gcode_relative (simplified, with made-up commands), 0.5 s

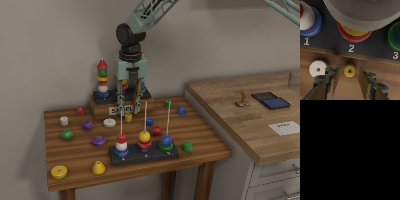R 901 431 61, 6 0 -100, 2 -100 0, 45. Base. Camera -197 729 720, 83 -30 -47, -31 -95 5

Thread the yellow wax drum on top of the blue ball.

G91 G1 X0.7 Y-0.1 Z-1.3
